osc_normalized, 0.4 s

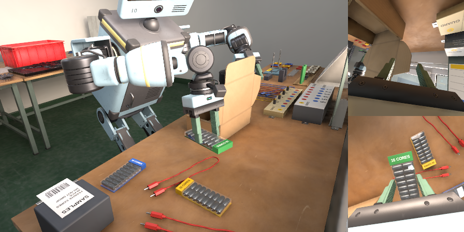R 623 -236 125, 18 -5 -98, -15 -99 2, 56. L 523 212 179, 64 -52 -57, 64 77 1, 58. Base. Camera 978 -711 445, -65 64 -40, 71 70 -5

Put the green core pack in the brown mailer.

[-0.542, 0.064, 0.005, -0.003, -0.008, -0.458, 0.05, 0.000, 0.000, 0.000, 0.000, 0.000, 0.000, -0.05, 0.000, 0.000, 0.000]
